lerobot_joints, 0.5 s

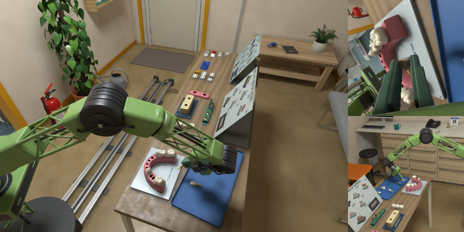R joints 8 57 71 24 92 -66, 914 -30 83, -53 48 -70, 54 -44 -72, 15. Torso joints 535. Base. Camera 779 -595 913, 11 73 -68, 99 -15 0
{"j1.pos": 8.5, "j2.pos": 56.5, "j3.pos": 71.4, "j4.pos": 23.6, "j5.pos": 92.5, "j6.pos": -66.0, "grip.pos": 15, "t1.pos": 535.3, "forward.pos": 0.0, "left.pos": 0.0, "turn_left.pos": 0.0}

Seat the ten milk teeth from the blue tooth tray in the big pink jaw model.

{"j1.pos": 7.7, "j2.pos": 52.2, "j3.pos": 83.0, "j4.pos": 25.7, "j5.pos": 92.0, "j6.pos": -112.5, "grip.pos": 0, "t1.pos": 535.2, "forward.pos": 0.0, "left.pos": 0.1, "turn_left.pos": 0.0}
